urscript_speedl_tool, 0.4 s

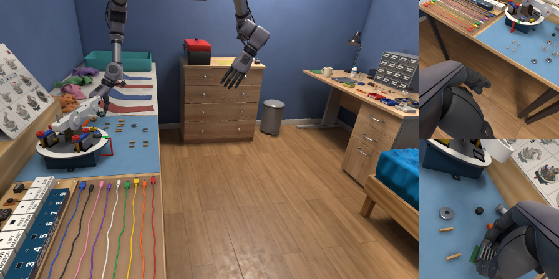R -522 512 1220, -2 100 -4, -60 -4 -80, 16, tips 15 30 124, 22 61 126, 5 62 125, -12 41 57, -28 39 52. L 106 300 1231, -36 81 46, 39 -32 86, 96, tips 15 12 123, 26 -105 124, 5 -106 125, -16 -106 122, -40 -102 103. Base. Camera 568, 2 46 89, 100 -5 0

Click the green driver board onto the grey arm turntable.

speedl(in_tool([0.040, 0.217, -0.058, -0.05, 0.01, 0.56]), a=5) # right
rq_move(251) # right
set_thumb([0.000, 0.000, 0.000]) # right
set_index([0.000, 0.000, 0.000]) # right
set_middle([0.000, 0.000, 0.000]) # right
set_ring([0.000, 0.003, -0.002]) # right
set_little([-0.001, 0.003, -0.003]) # right
speedl(in_tool([0.000, 0.000, 0.000, 0.00, 0.00, 0.00]), a=5) # left
rq_move(0) # left
set_thumb([0.000, 0.000, 0.000]) # left
set_index([0.000, 0.000, 0.000]) # left
set_middle([0.000, 0.000, 0.000]) # left
set_ring([0.000, 0.000, 0.000]) # left
set_little([0.000, 0.000, 0.000]) # left
set_base([0.000, 0.000, 0.000])
